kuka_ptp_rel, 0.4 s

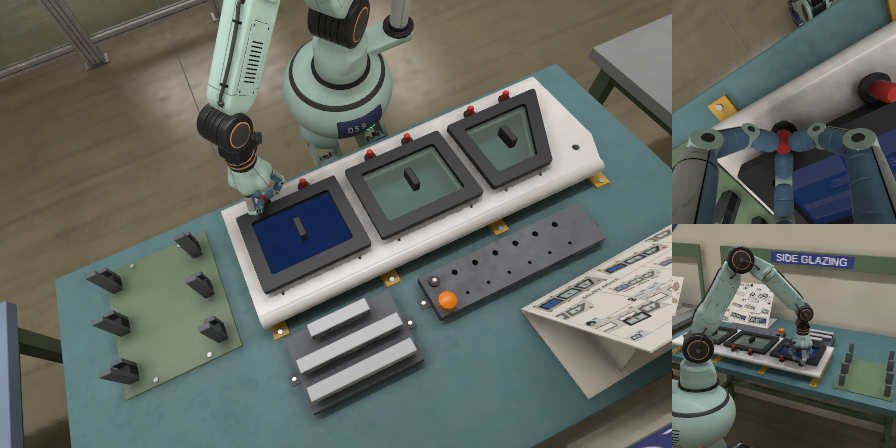R joints 53 19 112 11 44 -89, 252 -351 75, 0 0 -100, 88 48 0, 10, tips 0 -14 132, 12 7 132, -10 6 132. Torso joints 232. Base. Camera 809 -329 866, -46 11 -88, 43 90 -11

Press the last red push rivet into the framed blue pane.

PTP_REL {A1 -0.24, A2 1.41, A3 0.27, A4 0.33, A5 -1.61, A6 -0.23}
GRIP(0.0)
